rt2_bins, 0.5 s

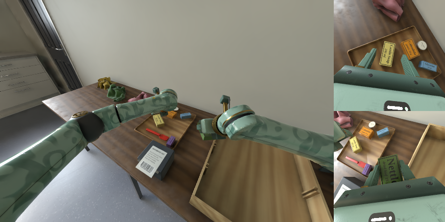R 571 -103 164, 66 15 -73, 22 -98 0, 54. L 717 135 111, 57 33 -75, 49 -87 -1, 70. Base. Head 8 37. Camera 208 13 504, 79 12 -60, 15 -99 0

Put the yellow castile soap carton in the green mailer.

0 128 128 128 128 128 128 134 154 139 68 128 127 127 93 128 128 128 128 128
